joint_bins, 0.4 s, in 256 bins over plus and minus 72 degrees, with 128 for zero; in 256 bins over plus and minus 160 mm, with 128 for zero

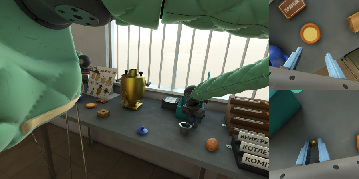R joints 75 72 -111 113 -128 58 -93, 630 -480 28, 23 -13 -96, -50 -86 0, 19. L joints 94 58 -122 129 73 -67 24, 553 254 142, 0 -1 -100, -77 -64 1, 59. Torso joints 787. Base. Camera -143 -465 437, 87 41 -28, 44 -90 3

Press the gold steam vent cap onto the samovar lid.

138 126 132 136 137 141 127 23 128 128 128 128 128 128 128 138 128 128 128 128
